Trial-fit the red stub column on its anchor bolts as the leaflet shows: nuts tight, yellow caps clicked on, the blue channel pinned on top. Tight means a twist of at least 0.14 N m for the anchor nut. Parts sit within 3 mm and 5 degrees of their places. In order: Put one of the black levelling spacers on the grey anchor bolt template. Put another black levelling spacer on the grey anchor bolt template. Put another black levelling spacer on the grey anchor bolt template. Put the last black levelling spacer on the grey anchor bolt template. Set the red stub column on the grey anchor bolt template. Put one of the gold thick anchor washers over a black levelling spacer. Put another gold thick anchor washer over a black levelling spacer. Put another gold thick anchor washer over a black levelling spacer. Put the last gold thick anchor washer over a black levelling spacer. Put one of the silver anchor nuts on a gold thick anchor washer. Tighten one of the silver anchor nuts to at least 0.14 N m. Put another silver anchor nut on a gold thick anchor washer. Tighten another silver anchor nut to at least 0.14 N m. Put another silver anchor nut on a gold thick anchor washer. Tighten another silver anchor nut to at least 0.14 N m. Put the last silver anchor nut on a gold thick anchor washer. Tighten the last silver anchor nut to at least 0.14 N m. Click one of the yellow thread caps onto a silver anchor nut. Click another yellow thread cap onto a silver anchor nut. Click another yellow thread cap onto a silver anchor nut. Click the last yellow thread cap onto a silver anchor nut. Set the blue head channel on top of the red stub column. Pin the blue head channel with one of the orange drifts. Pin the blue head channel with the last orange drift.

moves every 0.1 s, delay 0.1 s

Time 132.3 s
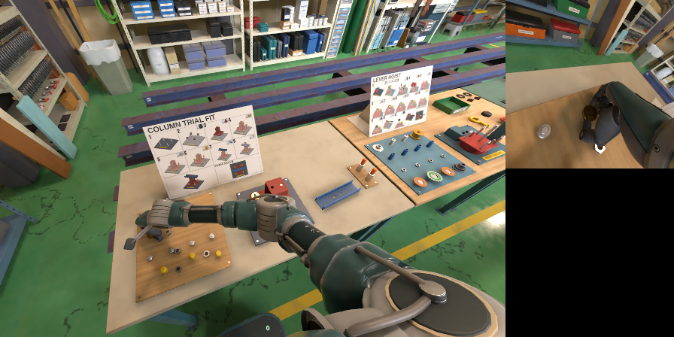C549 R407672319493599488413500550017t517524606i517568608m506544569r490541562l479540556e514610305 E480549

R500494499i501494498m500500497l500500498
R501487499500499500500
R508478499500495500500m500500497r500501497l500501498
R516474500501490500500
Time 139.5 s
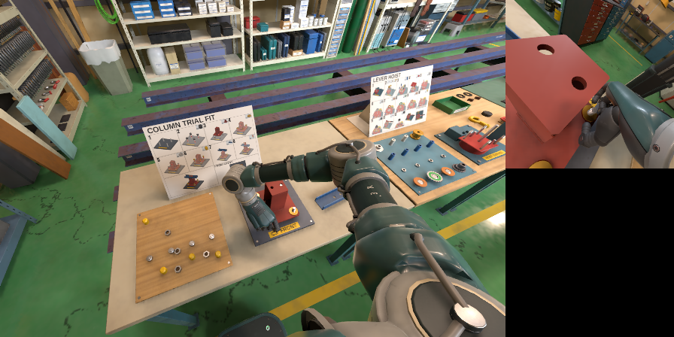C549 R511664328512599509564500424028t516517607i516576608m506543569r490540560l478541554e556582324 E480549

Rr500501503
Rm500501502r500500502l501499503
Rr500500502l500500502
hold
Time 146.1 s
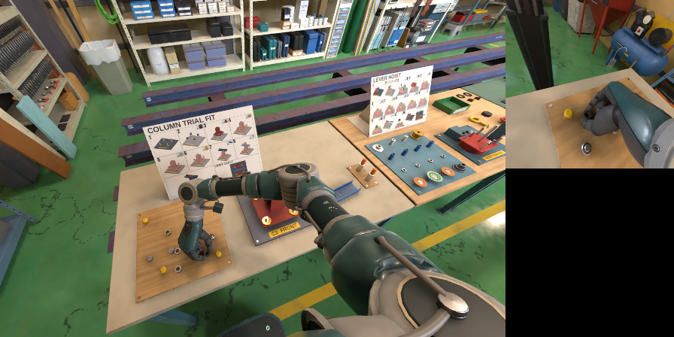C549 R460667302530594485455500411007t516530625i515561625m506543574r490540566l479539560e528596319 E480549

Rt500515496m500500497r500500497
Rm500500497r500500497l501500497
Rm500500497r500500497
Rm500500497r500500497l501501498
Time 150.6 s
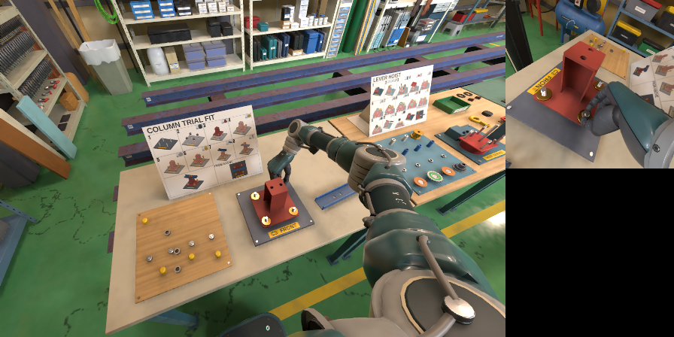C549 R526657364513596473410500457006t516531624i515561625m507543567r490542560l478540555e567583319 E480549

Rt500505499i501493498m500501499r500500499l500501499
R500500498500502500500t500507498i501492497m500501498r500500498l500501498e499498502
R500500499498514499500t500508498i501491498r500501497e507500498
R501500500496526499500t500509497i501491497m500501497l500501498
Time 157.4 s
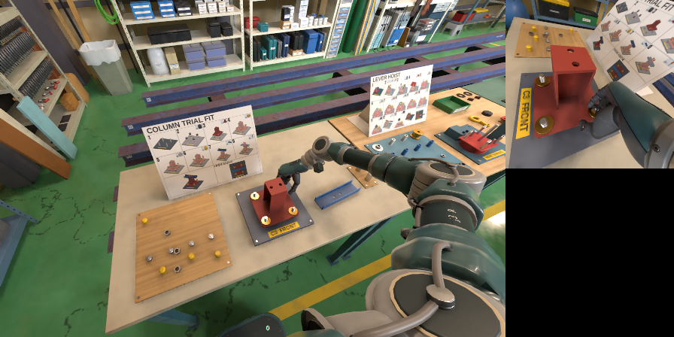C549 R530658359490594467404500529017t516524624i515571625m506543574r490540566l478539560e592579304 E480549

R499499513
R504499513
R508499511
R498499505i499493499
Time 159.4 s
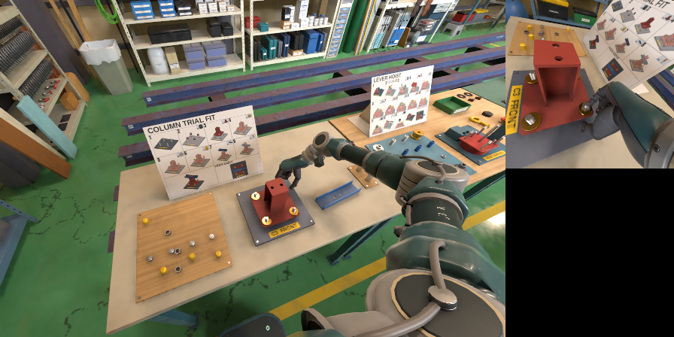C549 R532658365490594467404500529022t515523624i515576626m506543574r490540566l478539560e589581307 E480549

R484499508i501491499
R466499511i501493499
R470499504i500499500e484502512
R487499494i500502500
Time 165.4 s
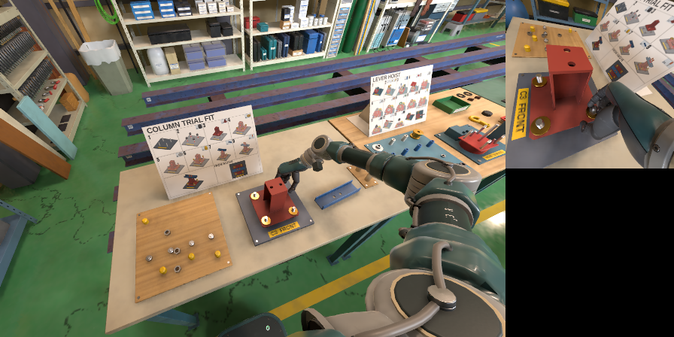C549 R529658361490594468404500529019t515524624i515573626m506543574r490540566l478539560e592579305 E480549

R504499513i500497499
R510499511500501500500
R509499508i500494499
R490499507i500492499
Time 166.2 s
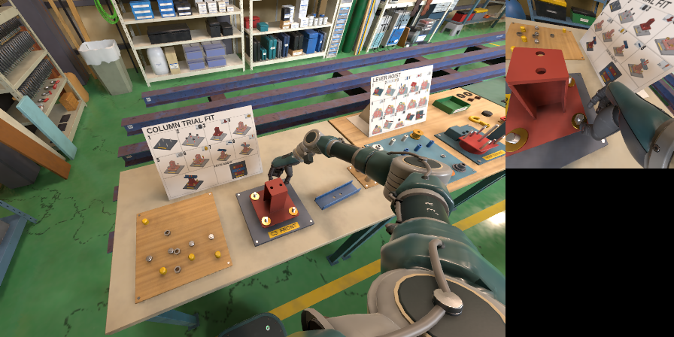C549 R524658367490594467405500530020t513521624i515568625m506543574r490540566l478539560e584581310 E480549

R495500485t503503500
R490499488t504504500
R489499490t504505500
R509499489t503506500
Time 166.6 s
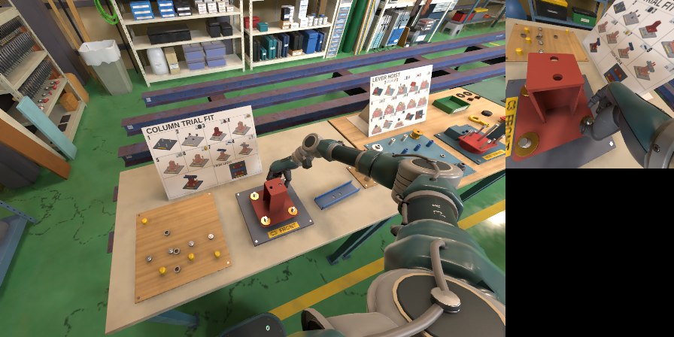C549 R521658362490594467404500530022t515520625i515570626m506543574r490540566l478539560e587580309 E480549

R530500490
R526499497t499500500
R509499506t499498500
R501499511
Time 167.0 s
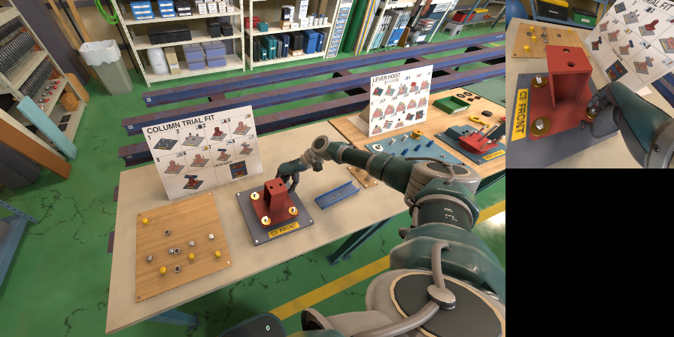C549 R529658361489594467405499530018t516525625i516572626m506543574r490540566l478539560e591579305 E480549

R504499513t499499500i499498499
R510499512
R510499509i499494499
R489499507i500493499
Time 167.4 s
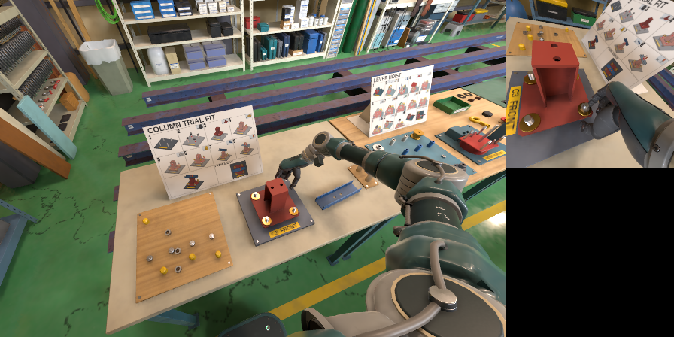C549 R532658365489594467405499530021t515523625i515575626m506543574r490540566l478539560e589581307 E480549

R469499507e481503514
R473499500i500499500
R490499491i500501500
R498499485
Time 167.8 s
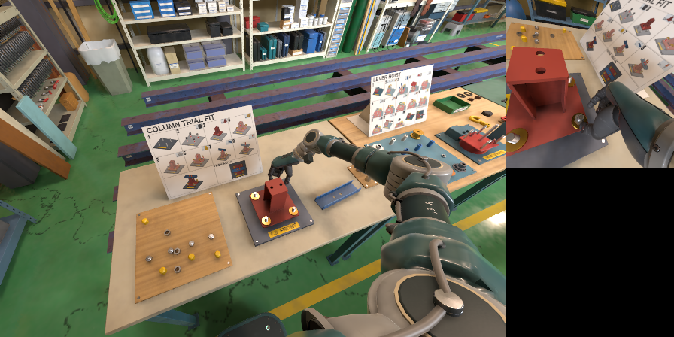C549 R524657367490594467405500530020t513521625i515569625m506543574r490540566l478539560e584581310 E480549

R495499484i500501500
R489499487t505504500
R489500490t504505499
R510500491
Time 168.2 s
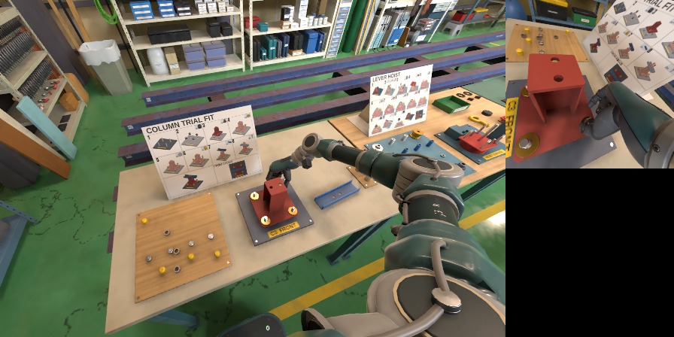C549 R521657362490594467404500530021t516521625i515570625m506543574r490540566l478539560e587580309 E480549

R531500490
R526499497t499499500
R509499506
R501499512
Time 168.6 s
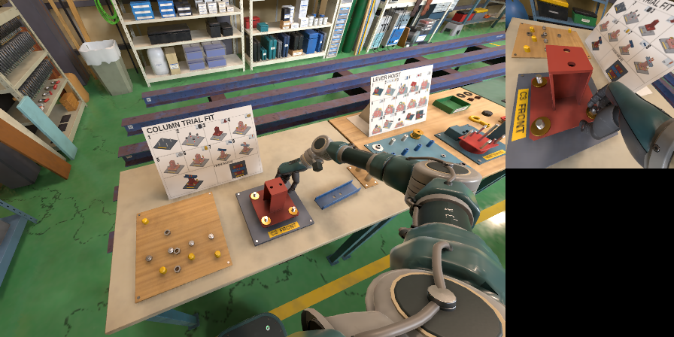C549 R529658360489594467405499530019t516524624i515572626m506543574r490540566l478539560e591579305 E480549

R503499513i499497500
R510499511i499496499
R510499508i500494499
R489499507i500493499
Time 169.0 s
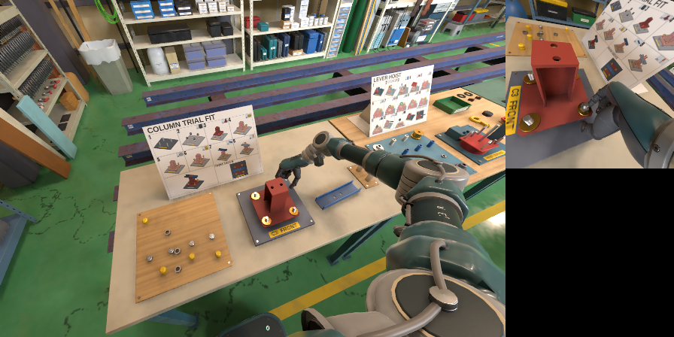C549 R532658365489594467405499530020t516524624i514574626m506543574r490540566l478539560e589580307 E480549

R468499506e480503515
R472499500i500499500
R490499491i500502500
R498499486
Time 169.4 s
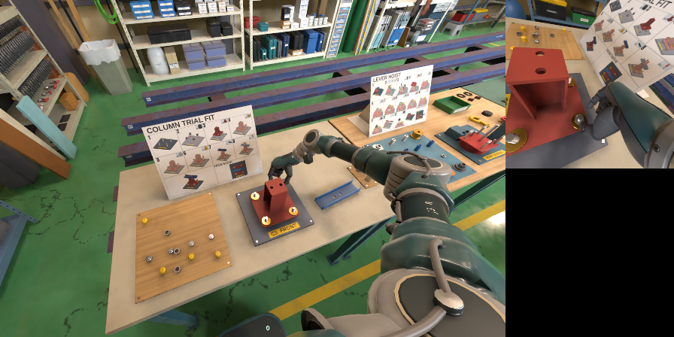C549 R524658367490594467405500530020t514521624i515569625m506543574r490540566l478539560e584581310 E480549

R497499485
R502499491t504504500
R509500498500498500500t503505500
R509499502500486500500t501502500
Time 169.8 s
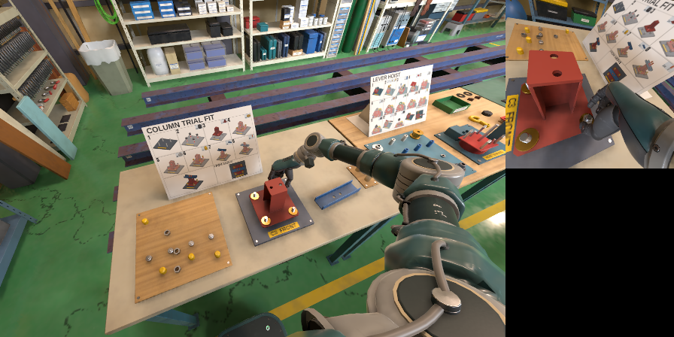C549 R524658364490594467404500529019t515523624i515570625m506543574r490540566l478539560e587580309 E480549

R502499501500474500500
R497499500500468500500t499499500
R496499498500467500500
R497499497500467499500
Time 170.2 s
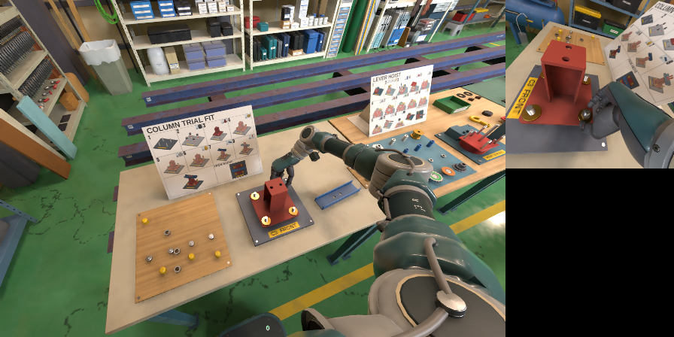C549 R526658364502594466400499492018t515524624i515570625m506543574r490540566l478539560e578583314 E480549

R498500497500469499500
R498501498500480499500
R499501498
hold
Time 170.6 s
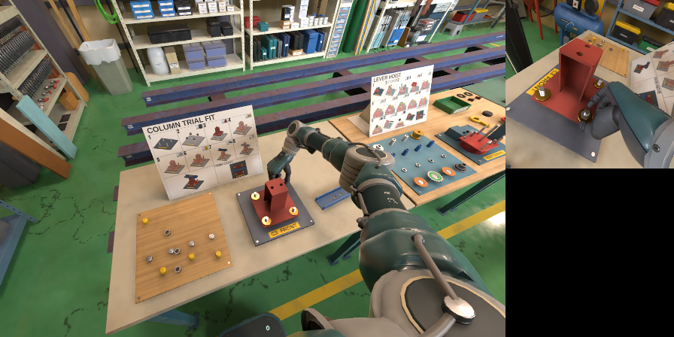C549 R526658364514594469409500458018t515524624i515570625m506543574r490540566l478539560e563584320 E480549

R500500497500500500500
hold
hold
hold
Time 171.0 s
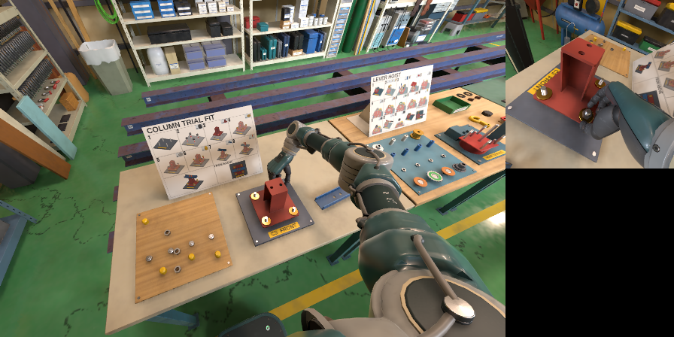C549 R526659364514594469410500457018t515524624i515570625m506543574r490540566l478539560e562584321 E480549

hold
R500498498
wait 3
Rt500505500i500496500
Rt500511500i501490500
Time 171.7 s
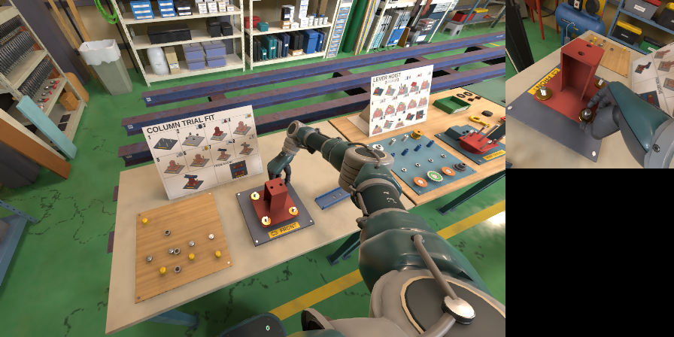C549 R526658364514594469409500458018t515524624i515570625m506543574r490540566l478539560e563584321 E480549

Rt500511500i501489500
Rt500503499i500497499
Rt501513496i502488496m500500498r500500498l500500498
Rt503525490i504476490m500500497r500500497l501500497
Rt503529488i505473488m500500497r500500497
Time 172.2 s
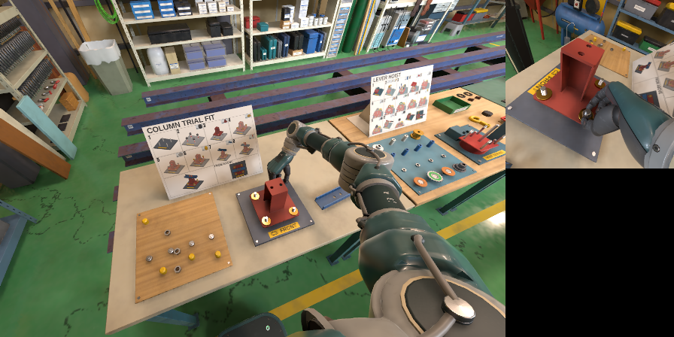C549 R526658364514594469409500458007t515532624i516563625m506543574r490540566l478539559e563584321 E480549

Rt502521492i503480492m500500497r500500497l501501497
R500499498500506500500t502516495i503485495m500500497r500500497e504497500
R500499499500518500500t501514495i502486495m500500497r500500497l500500498
R501499499500527500500t502516495i502485495m500500497r500500497l500500498
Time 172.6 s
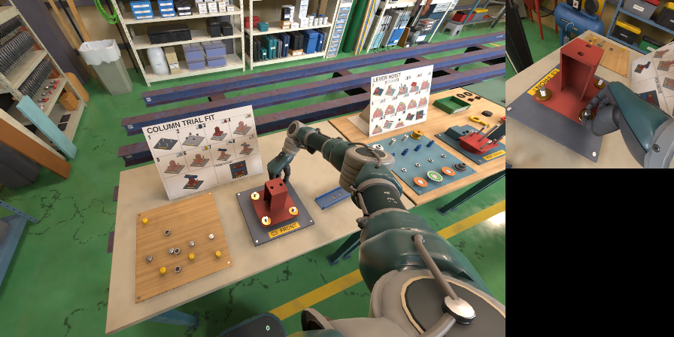C549 R526658364513594468408500461006t514532624i515563625m506543570r490540561l479540555e564584320 E480549

R502499498500530500500m500500497l500500498
R502499498500530500500t504519493i503481493m500500497r500501497l500501498
R502499499500530501500t506522491i504478491m500500497l500501498
R501499499501530501500t506526490i504475489e532493481
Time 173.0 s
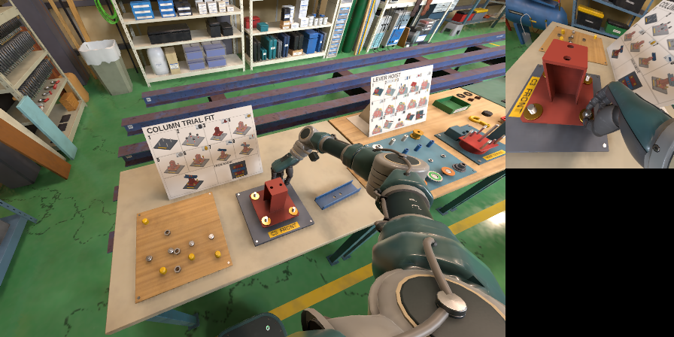C549 R526658364500594465400500501006t511532624i515563625m506544566r490540558l479540553e578583314 E480549

R501499498501530500500t507529488i504471487m500501498r499501499l500501499
R501499497500530500500t508531486i501470485
R501499496500530500500m500501499r500502499
R501499498501523500500t512529487
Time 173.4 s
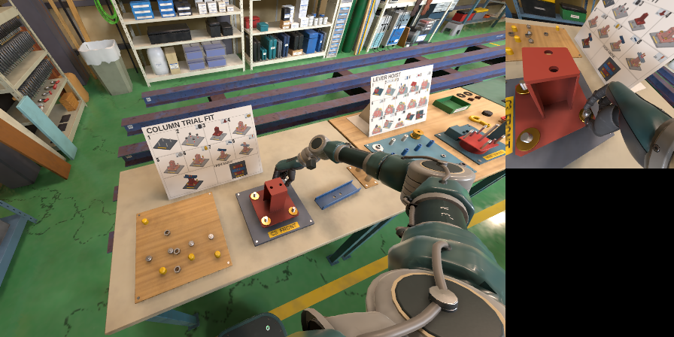C549 R526658364485594469410500544002t507535623i520560625m506544563r490541557l478542551e592579305 E480549

R501499500501511501500t515528487
hold
hold
Rt513521493i501479491
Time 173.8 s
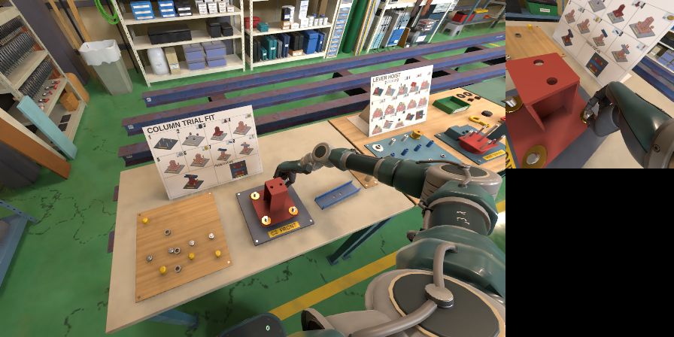C549 R526658364478594473422500562001t504536622i518559624m506545563r490543556l478542551e596577302 E480549

Rt505508498i500493497
Rt499500500i501500500
Rt499500500i502501500
Rt499499500i501501500
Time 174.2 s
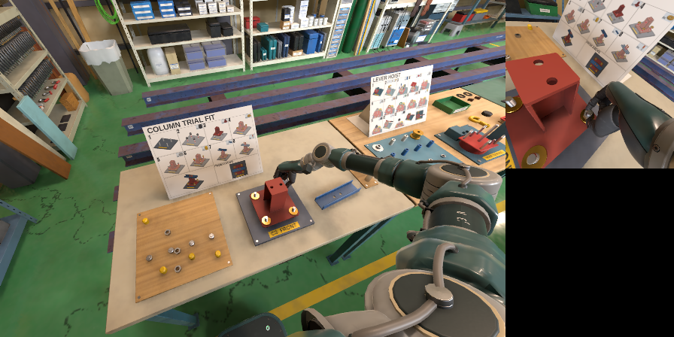C549 R526658364478594473422500562004t505534622i517561625m506545563r490543556l478542551e597577302 E480549

Rt500498500i501501500
Rt501493500i500505500m500500502r500499501l500499501
Rt506490501i499509500m500499506r500497503l500500503
Rt508492502i497509500m500500506r500498506l500499503
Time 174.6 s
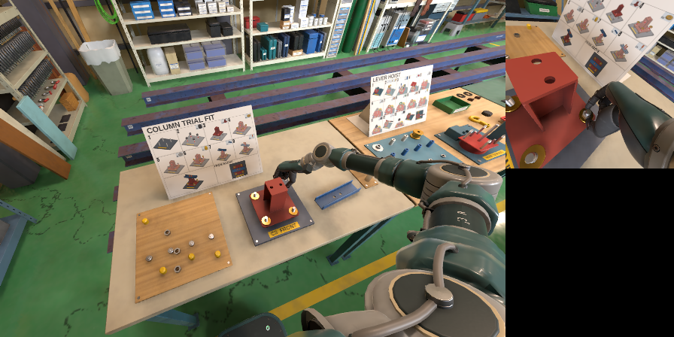C549 R526658364478594473422499562008t505531622i519564625m506545563r490542556l478541551e596577301 E480549

Rt507496501i497504500m500500506r500499504l501497504
Rt504499501i498499500m500500505r500500503l501498504
Rt502500500m500499504r500500502l501499504
Rt502500500m500500502
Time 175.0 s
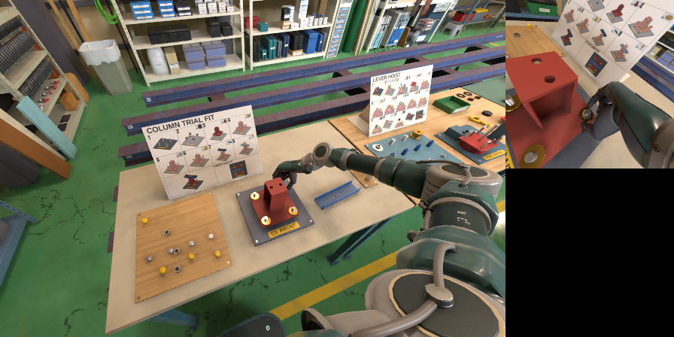C549 R527658364478594473422499562019t513524624i515572625m506544571r491540562l479539556e596577301 E480549

Rm500500502r500500502l500500502
Rr500500502
R499496499t500499500i499501500
R498479499500501500500i500501500r499500502
R495463500
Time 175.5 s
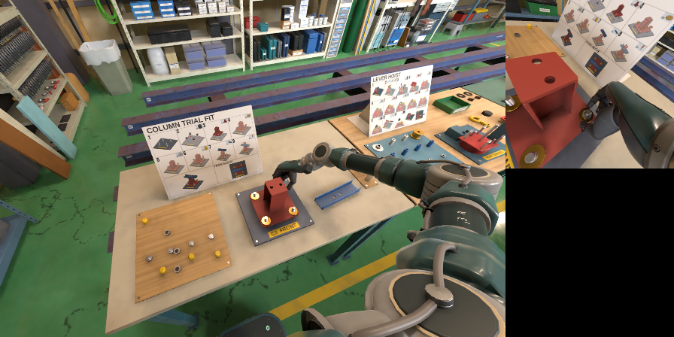C549 R526658364478594473421499562019t515524624i515571625m506544574r491540565l479539559e596577301 E480549

R480464504500501500500r500500501e498486507
R463475508499501500500
R450491507499501500500
R446503501499501501500
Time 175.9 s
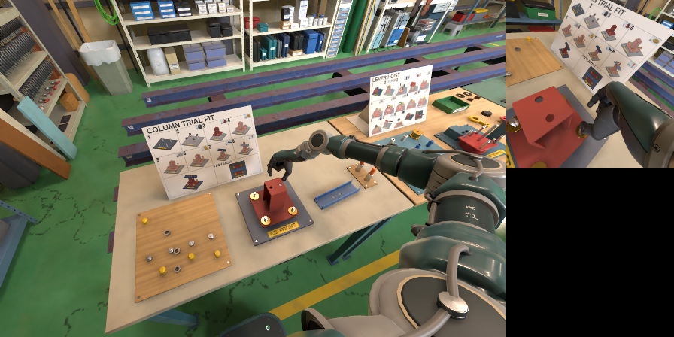C549 R518644366477594473423500563020t515523624i515571625m506544574r490540566l479539559e595572304 E480549

R446505492499500501500
R447503485499498501500e476506517
R448499480499497501500e477503516
R449497477499496501500e477502515
